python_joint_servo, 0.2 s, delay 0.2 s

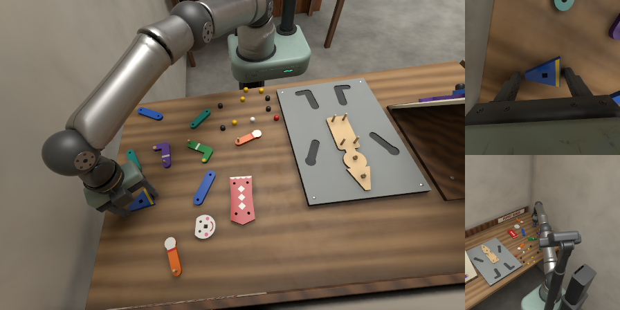R joints 33 66 -4 33 7 80 -66, 656 -393 15, 6 4 -100, -51 86 0, 75. Torso joints 382. Camera 853 -127 517, -51 -3 -86, 10 99 -9
arm.servo_j([0.571, 1.149, -0.062, 0.571, 0.125, 1.395, -1.148])
arm.gripper.move(0.075)
torso.move(0.382)

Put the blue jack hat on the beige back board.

arm.servo_j([0.571, 1.148, -0.062, 0.572, 0.125, 1.395, -1.148])
arm.gripper.move(0.035)
